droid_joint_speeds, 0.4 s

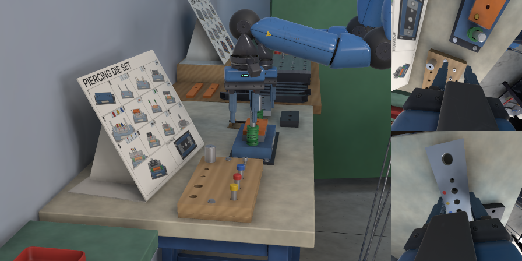R joints 25 6 84 0 -90 68, 438 -384 32, -1 0 -100, -100 6 1, 58. L joints -7 15 91 0 -105 -80, 522 158 131, 0 1 -100, -100 -5 0, 42. Torso joints 835. Base. Camera 579 1573 513, 4 -96 -28, -100 -4 -1

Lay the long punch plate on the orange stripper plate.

[-0.40, -0.07, 0.53, 0.00, -0.47, -1.05, 0.49, -0.01, 0.01, -0.02, 0.00, 0.01, 0.01, 0.56, 0.000, 0.000, 0.000, 0.000]
